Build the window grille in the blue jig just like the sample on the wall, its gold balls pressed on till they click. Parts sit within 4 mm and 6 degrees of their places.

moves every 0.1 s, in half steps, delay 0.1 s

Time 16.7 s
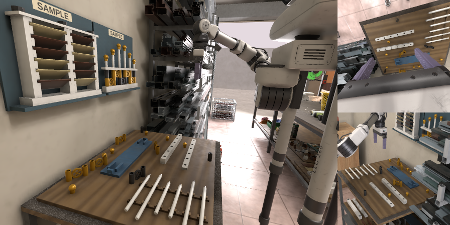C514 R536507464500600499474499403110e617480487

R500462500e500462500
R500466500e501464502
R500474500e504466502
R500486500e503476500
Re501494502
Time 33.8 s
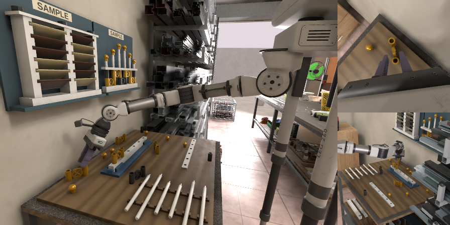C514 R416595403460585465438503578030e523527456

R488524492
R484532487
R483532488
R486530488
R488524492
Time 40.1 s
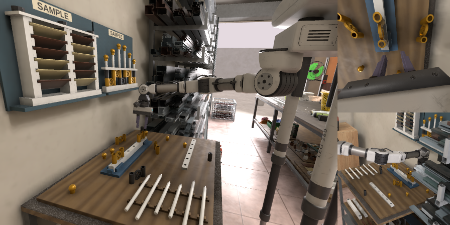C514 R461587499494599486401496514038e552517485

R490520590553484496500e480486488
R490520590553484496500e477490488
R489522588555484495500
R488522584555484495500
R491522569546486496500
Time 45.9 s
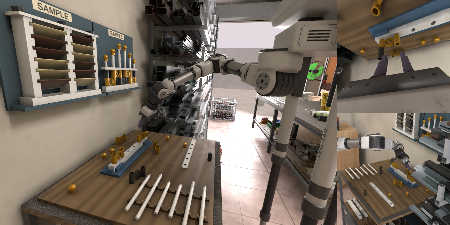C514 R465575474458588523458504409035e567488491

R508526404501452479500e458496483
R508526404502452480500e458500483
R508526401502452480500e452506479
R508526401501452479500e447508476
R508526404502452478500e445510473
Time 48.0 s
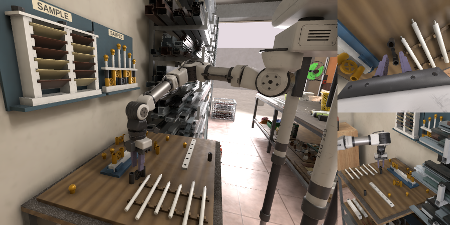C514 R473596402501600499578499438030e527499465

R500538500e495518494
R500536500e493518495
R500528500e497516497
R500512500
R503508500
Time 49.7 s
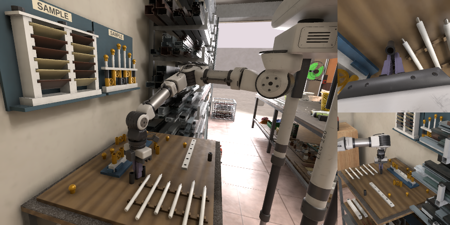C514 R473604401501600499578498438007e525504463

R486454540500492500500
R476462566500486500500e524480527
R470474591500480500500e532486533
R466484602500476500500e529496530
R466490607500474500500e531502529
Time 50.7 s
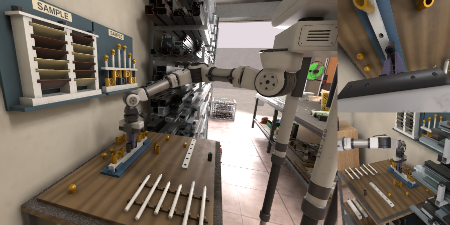C514 R458592445501600498595498468007e536501475

R490496529
hold
hold
hold
hold
R500508500
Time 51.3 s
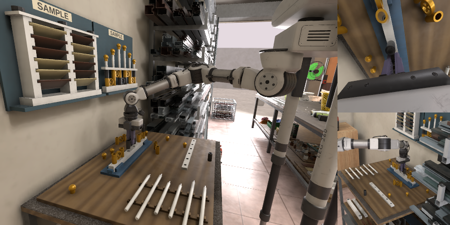C514 R456592450500600498596499472007e537502476

R500516500
R500518500
R500514500500500500518
R500508500
hold
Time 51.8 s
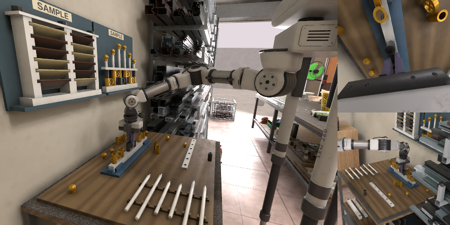C514 R456595450501600498596499472007e537504475

hold
hold
R500500500
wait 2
R500480500
R498458501e504472502
R496442508503494500500e507462502
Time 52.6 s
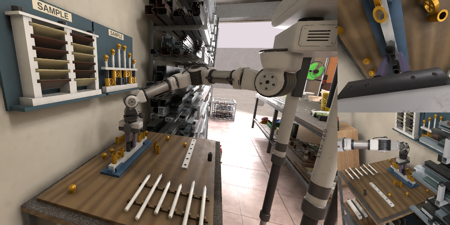C514 R456595450501600498596499472025e537504476

R494440515506488501500e506462501
R484454534511476504500e502472499
R473468553516464507540e502480499
R470478562520456509540e503484500
R469478563522454508540
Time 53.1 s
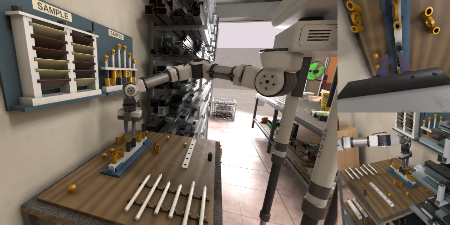C514 R452581457497600505599504489025e538496476

R470482562522454508540
R471488559522454508540
R473498555520456509534
R473506550520456509500e508500507
R477518544523454510500e509504508
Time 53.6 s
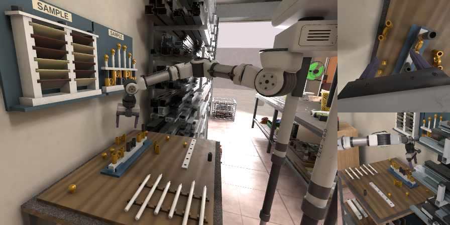C514 R444578472483596520594511532091e540494477

R476526540523454510500e509510508
R479536535520456509500
R481544531520456509500
R484552528520454509500
R483556524520456509500
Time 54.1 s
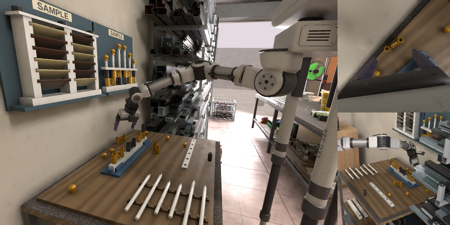C514 R438586483464589527572508569097e542498479

R487550518518464509500e504526505
R490538513513472507500e501516502
R495518507508484504500e501510504
hold
hold
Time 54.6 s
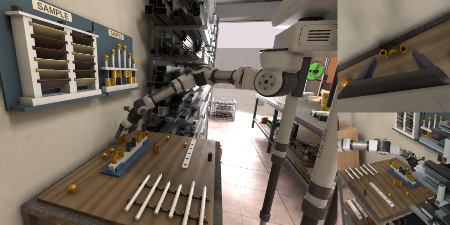C514 R435597487450583526549502587097e543505480

R500500500
R498502501
R494512505
R486522508
R482528509
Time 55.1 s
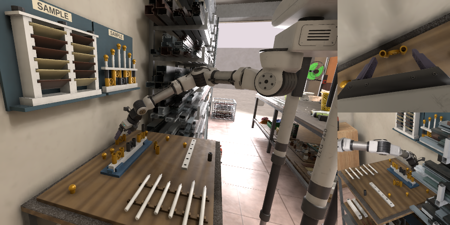C514 R434598488450583526549502587097e543506480

R480530511
R483528511
R486522508
R493512503
hold
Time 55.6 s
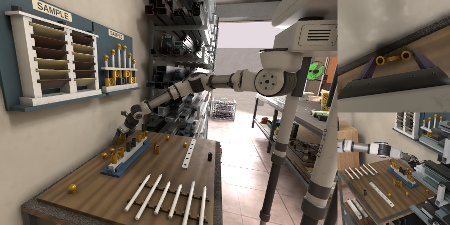C514 R430605490450583526549502587097e539513477

hold
R500500500500500500460
R500502500500500500460
R500502500500500500460
R500500500500500500460
R500498500500500500490
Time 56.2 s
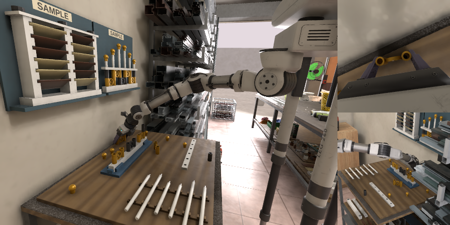C514 R430606490450583526549502587080e539514476

R500498500500500500490
R500496500500500500490
R503476497
R508452491500498500500
R530440473500492500500
R552440453500488500500e546426532
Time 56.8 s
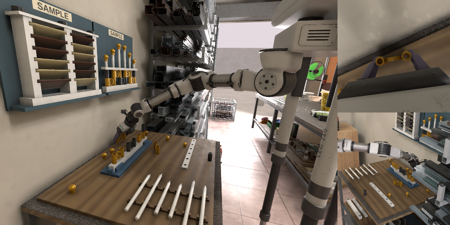C514 R430601489450583526548502588080e540510478

R568446438500484500500
R576452429499482498500
R579456426499482498500
R577458430499482498500
R563468444500486500500
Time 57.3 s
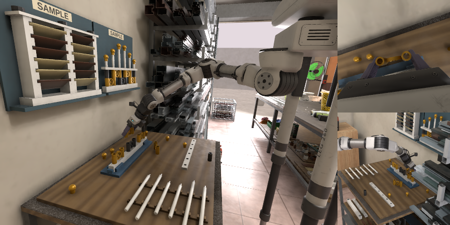C514 R448586474446582519536502593080e554493486

R543478461500490500500
R521490478
hold
hold
hold
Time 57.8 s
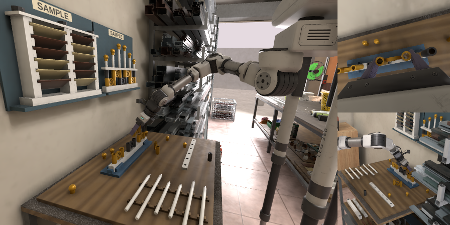C514 R457580465445582515528501596080e562487489

R500510500
R500518500
R500518500498500501500
R501514502498500501515
R501508502
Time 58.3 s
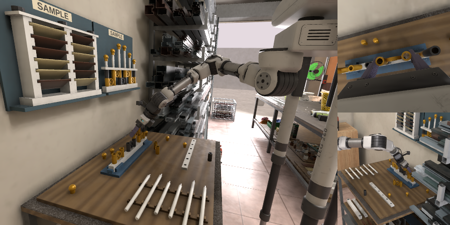C514 R457584465445582514528502596080e561489489

hold
hold
hold
hold
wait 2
R500478500
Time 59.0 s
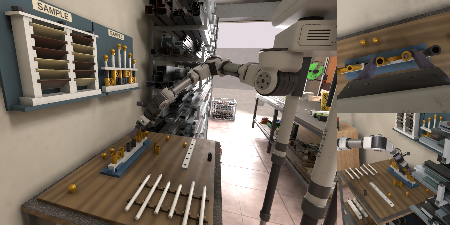C514 R457584465445582514528502596095e561490489

R502452499499502498500
R512436498496510495500e508440488
R522434495492518491500e514452492
R531446493486528486500e518480501
R538464493482536484460
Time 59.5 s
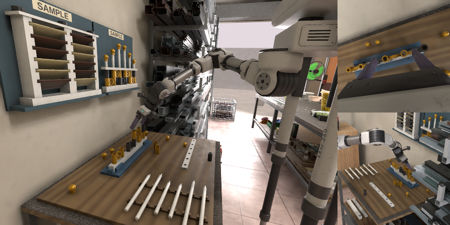C514 R461571465450585516537504593095e564481488

R543492496481542482460
R544516498481544479460
R545538502480544478500
R545552502478544479500
R545560502479546481460e491530505
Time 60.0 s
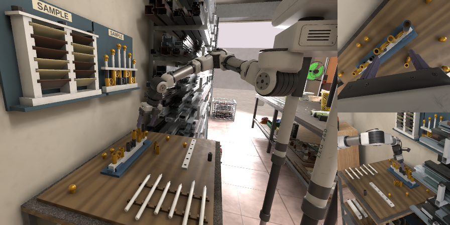C514 R472573464473595514570510570073e565481488

R545564502481546479464e491532505
R545566502480544478500e492540506
R544566503479544481500e499544508
R538556503483538483500
R528542500487528487500
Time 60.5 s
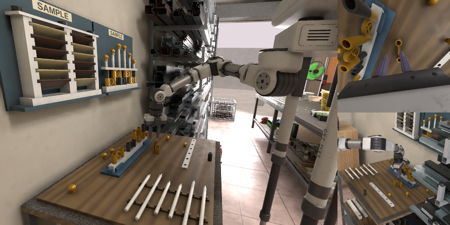C514 R484590465495600503594503535030e564491490

R516524500492516493500
hold
hold
hold
hold
R499512498
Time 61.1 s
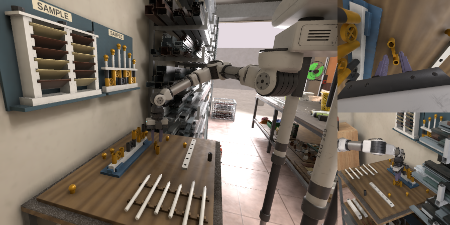C514 R487594465500600498597500525030e564496491

R500526500
R500536500
R500538500e487520497
R500536500e490516498
R500528500
